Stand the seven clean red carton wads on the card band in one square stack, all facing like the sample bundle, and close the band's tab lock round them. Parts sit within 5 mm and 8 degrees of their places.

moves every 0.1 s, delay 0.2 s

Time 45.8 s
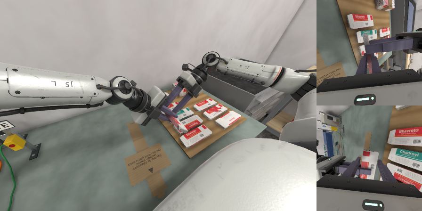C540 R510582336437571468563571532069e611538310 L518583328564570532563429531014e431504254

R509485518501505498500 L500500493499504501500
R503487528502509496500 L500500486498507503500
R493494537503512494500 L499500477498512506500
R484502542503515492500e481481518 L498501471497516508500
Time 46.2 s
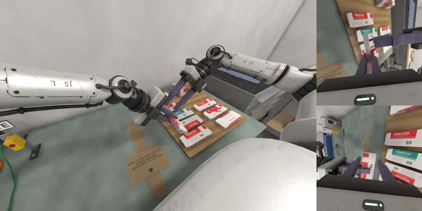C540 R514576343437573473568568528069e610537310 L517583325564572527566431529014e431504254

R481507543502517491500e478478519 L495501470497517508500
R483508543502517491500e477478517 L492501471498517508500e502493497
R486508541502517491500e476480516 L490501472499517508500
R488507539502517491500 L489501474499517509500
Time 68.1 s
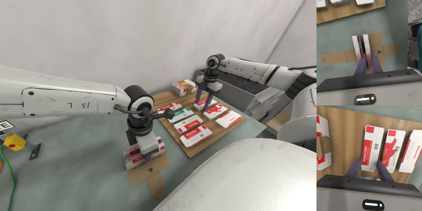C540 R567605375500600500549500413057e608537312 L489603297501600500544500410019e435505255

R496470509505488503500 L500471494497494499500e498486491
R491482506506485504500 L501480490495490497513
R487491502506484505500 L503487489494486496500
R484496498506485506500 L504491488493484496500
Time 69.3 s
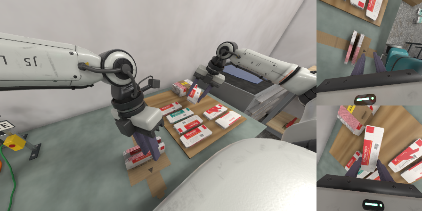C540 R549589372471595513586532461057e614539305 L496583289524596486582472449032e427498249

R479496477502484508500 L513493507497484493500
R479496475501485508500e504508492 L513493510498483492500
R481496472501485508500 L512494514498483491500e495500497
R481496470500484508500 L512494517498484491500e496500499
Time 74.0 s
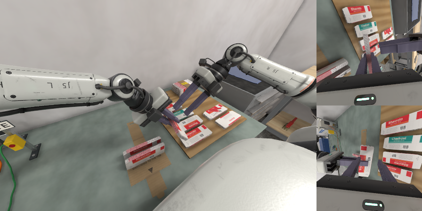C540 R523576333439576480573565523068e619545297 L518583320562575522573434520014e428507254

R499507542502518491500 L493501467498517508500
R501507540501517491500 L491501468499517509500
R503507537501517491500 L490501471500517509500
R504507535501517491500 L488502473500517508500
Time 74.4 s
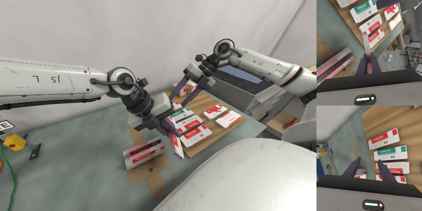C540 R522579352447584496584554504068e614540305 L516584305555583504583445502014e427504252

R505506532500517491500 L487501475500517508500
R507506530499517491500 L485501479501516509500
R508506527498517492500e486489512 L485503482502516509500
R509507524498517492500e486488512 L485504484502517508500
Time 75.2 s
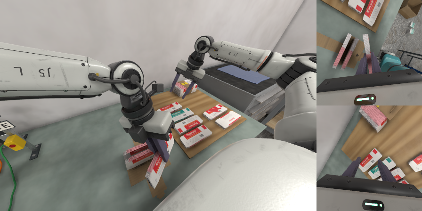C540 R528586378476596513584527454068e600530319 L503586287527595487583470453014e430499250

R506506510495517493500 L487503498504517507500
R506506508495517493500 L487503501505516507500
R505509504494517493500 L488504504506516506500e507494498
R503512498494516494500 L489504505506517506500
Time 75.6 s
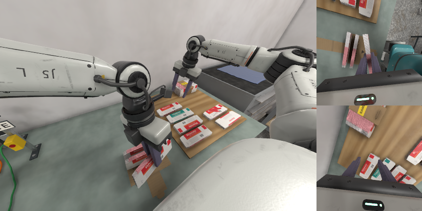C540 R531588382488599510574516434068e594528323 L497588286515598488573481434014e431498250

R500519491494515495500 L491503507506517506500
R499524485494513495500e492499504 L493503508507516505500
R499522488496508497500 L496503508506513504500
R499516495499504499500 L498501506504509502500
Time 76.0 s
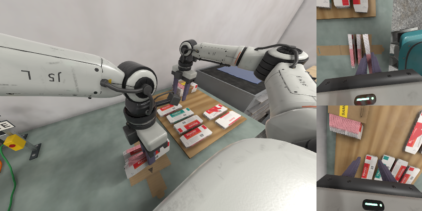C540 R532595381498600502557503418068e588527327 L493589288504600495554494416014e434496250

R501509499 L499500504502504501500
hold
L500500500500500500500
R499500500
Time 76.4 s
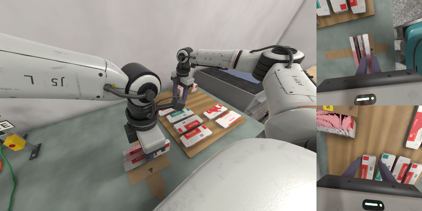C540 R532600378500600500552500414068e587527327 L492590290500600500544500410014e435495250

R499500499
R497500498
R494500497
R490500494
R488500492
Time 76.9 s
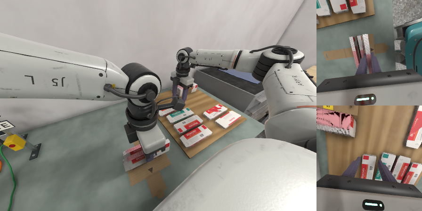C540 R530600377500600500552500415068e586527328 L492590290500600500544500410014e435495250

R489500494
R492500496
R496500497
hold
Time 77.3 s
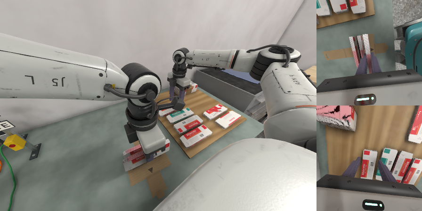C540 R526600375500600500552500415068e585527328 L492590290500600500544500410014e435495250

R500500500
hold
L500501500
R500503501500499500500 L499506501
R501506501 L499513501
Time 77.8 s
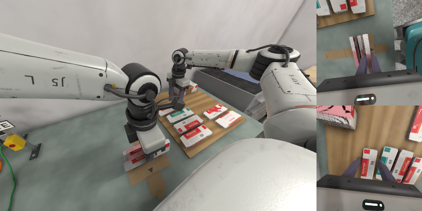C540 R526601374500600500552500415068e585527328 L492590290500600500544500410014e435495250

R501509501 L499521501
R500511500 L500526500500501500500
R500511500 L500526500
R500510500 L499523502e500513508
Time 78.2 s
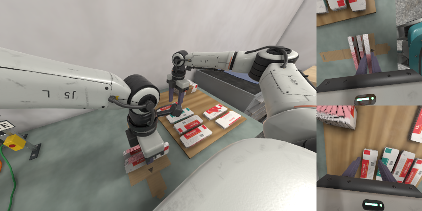C540 R526603375500600500553500415068e585528329 L492597291500600500544500410014e435498251

R500508500 L498514505e496514507
R500506500500500501487 L496506508e494512504
R500503500 L495501509e495507502
L495500509e497504501
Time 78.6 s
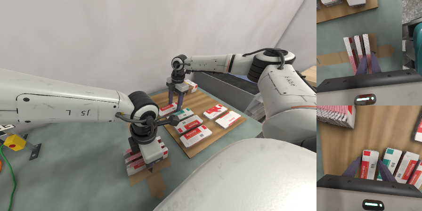C540 R526608375500600500553500415068e584529329 L491605292500600500544500410014e435504255

R500500500 L496499507e499502501
L498500504
L501501499
R500500500500500500497 L503503494500500500510
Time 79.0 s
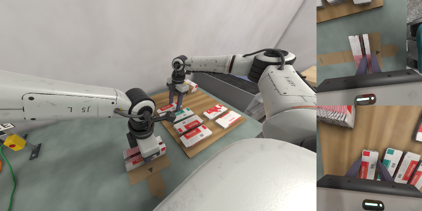C540 R526608375499600500553500415057e585529329 L489605296500600500544500410014e434506256

R500500500500500500497 L503502495500500500505
L501501498
hold
R500499500 L500499500
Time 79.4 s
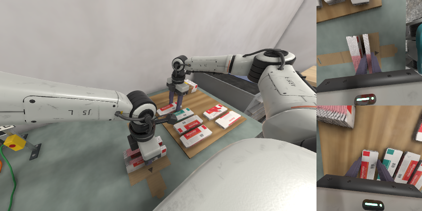C540 R526608375499600500553500415057e585529329 L490606294500600500544500410016e434506256

R500491500 L500491500
R500480501500499500500 L500482500
R500469505502496501500 L500471499
R501464510503492502500 L500465499500499500500
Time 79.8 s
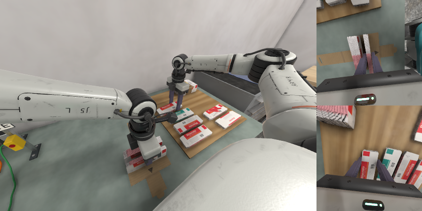C540 R526605375499600500553500415057e585529329 L490604294500600500544500410019e434505255

R501471511505488504500 L500471495498494499500
R499482510506486505500 L501480491495489497513
R497491507506485505500 L502487490493486496500
R496495505506485506500 L504491489493484496500
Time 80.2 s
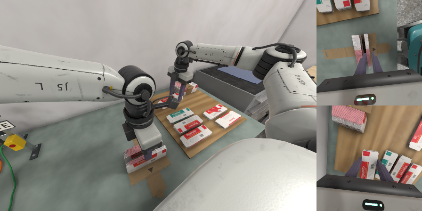C540 R526593379494600506564508424057e587526327 L490591292502600498549497413019e432500252

R495497502505485506500 L506493490494483495500
R494498499505485506500 L508493491494484494500
R492497497505485507500 L509493494494484494500
R492496495504485508500 L510492496494483494500
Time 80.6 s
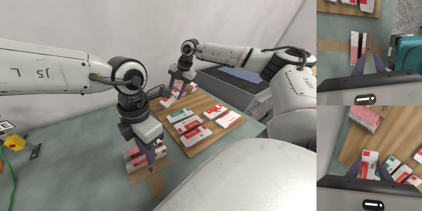C540 R524590380483598512580521444057e593529324 L493586288512599489570484430032e428500250

R492497493503484508500 L511492498495483493500
R492497491503484507500 L512492501496484493500e494499496
R492497488503485507500 L512492504496484493500e495499497
R492497486502485508500 L512492506496483492500e494501498
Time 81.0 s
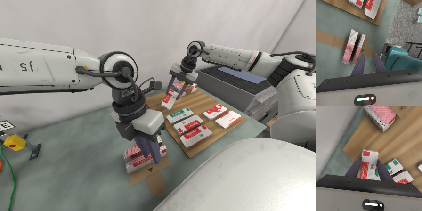C540 R521589378470595512587532463057e597531322 L497583287524596486582473449032e426500249

R492496484502485509500 L513492508497483492500
R492496481501485509500 L512493511497484492500
R494496479501485508500 L512493514498484492500
R495497478500485508500 L512495518499483492500
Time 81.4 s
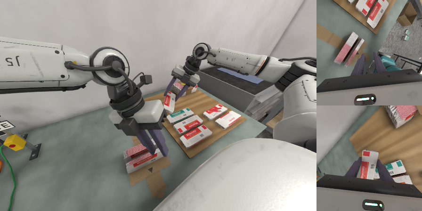C540 R517587370455589506588545488057e603534317 L503579290539591489588459476032e423500248

R496496476500485508500 L511495520499483491500
R497496473499484508500 L509495523500484491500
R499496471498484508500 L507495525501484492500
R501496470498485508500 L506496527501483492500
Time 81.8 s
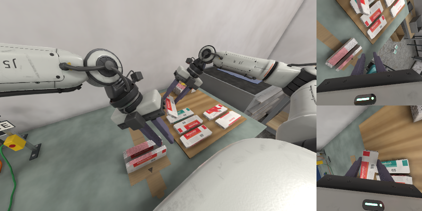C540 R515586361446584497584554506057e607536314 L507577298551586498586449496032e421502248

R503496468498485508500 L504496529501483492500
R504496467497484508500 L502495530502484492500
R500495468497485508500 L500495531503483492500
R493495470497488506500 L497495531503484492500
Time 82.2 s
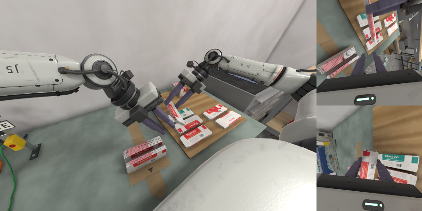C540 R515584348438576481573564523057e611538309 L510575310560579513577439516032e420503248

R489496478498492503500 L496496526502487494500
R488497487 L496497520502490496500
R492499494499499501500 L498499510502495498500
L500499503501499499500
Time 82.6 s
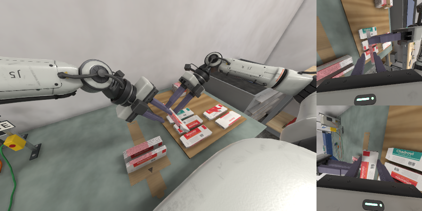C540 R512582337437571469564570532057e612539308 L509573322563572529566431530032e419504248

hold
hold
hold
R498500500 L499500499 B500500499
L498500500500499500500 B499500497
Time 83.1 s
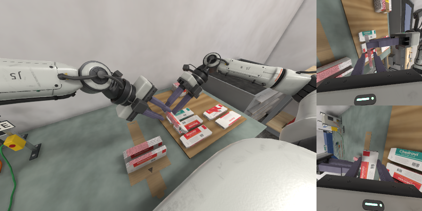C540 R511582336436570468563571531057e611538309 L508573324564571531564429531032e419504248

R497500501 L497500501 B499500495
R497499502500499500500 L497500501 B498500493
R495499502 L495500502500499500500 B498500491
R493500502500499500500 L493500502 B498500490
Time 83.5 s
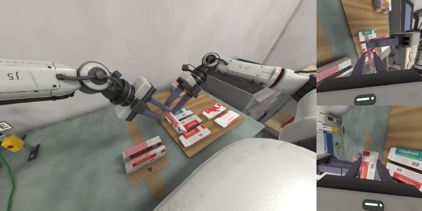C540 R510582336437570468563571532057e610538310 L507573324563571532563429531032e418504248

R491500502500498500500 L492500502500498500500 B497500488
R489500503500498500500 L490501503500498500500 B497500486
R488499502500498500500 L489500502500498500500 B496500484
R487499502500497500500e488495510 L487500502500497500500 B496500483
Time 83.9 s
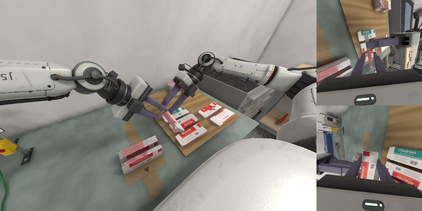C540 R507582337438571466562571533057e608537313 L504573325563571533563429533032e417504246

R485500502500497500500e486490511 L486500502500497500500 B496500482
R483500503501497500500e484490513 L485500502500497500500 B496500480
R481500503501497500500e482494514 L483500502500496500500 B495500479
R481500502500497500500 L482500502500496501500 B495500479
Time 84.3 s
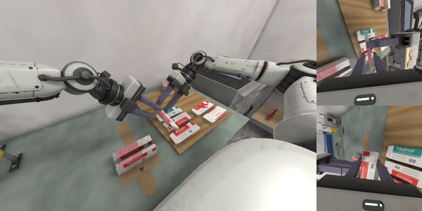C540 R500582338439571464561571536057e602534318 L498573326561570536561429535032e414504244

R480500502500496500500 L481500502500496501500 B495500478
R479499502500496500500 L480500502500496500500 B494500477
R478500501500496500500 L480500501500496500500 B494500476
R478500501500496500500 L480500500500496500500 B495500476
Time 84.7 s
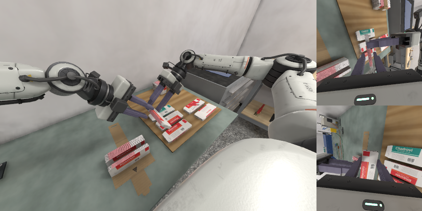C540 R490582339442571460558571540057e592531325 L489573327558571540559429539032e410502241

R477500500500495500500 L479500500500495500500 B495501476
R476500500500495500500 L478500501500495500500 B494501477
R476499499500496501500 L478500499500495500500 B494500477
R477499499500496501500 L479500499500495500500 B495500477
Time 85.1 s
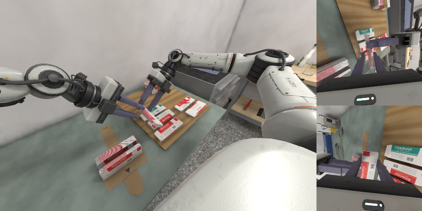C540 R481582339445571456556570544057e583530330 L481573327556571543556429543032e407502237

R478500499500496500500 L480500500500496500500 B495500477
R478500498500496500500 L480501498499496500500 B495500478
R478500497500496500500 L480500497500496500500 B495500479
R479500497500496500500 L481499497500496500500 B495500480
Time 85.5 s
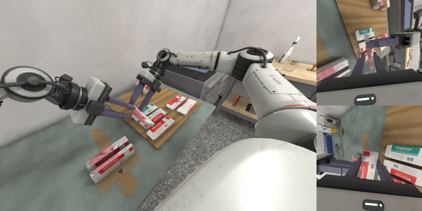C540 R470582339448571452552571548057e571529334 L471573327552571547553429547032e402501232

R479500497500496500500e475497504 L481500497500496500500 B496500482
R481500497500496500500e476497503 L482500497500496500500 B496500483
R482500497500496500500e477498502 L483500497500496500500 B496500484
R484500496500497500500 L485500497500496500500 B497500486
